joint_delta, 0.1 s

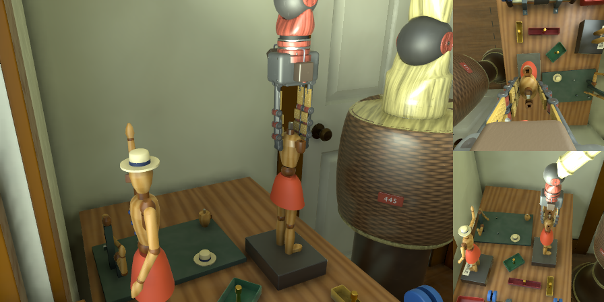R joints 25 -3 35 108 1 41 -82, 435 -186 317, 0 1 -100, 83 -55 -1, 40. Torso joints 360. Base. Camera 1137 104 577, -79 -50 -36, -54 84 -1

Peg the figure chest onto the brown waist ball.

R500504504500500492500491 B500500500
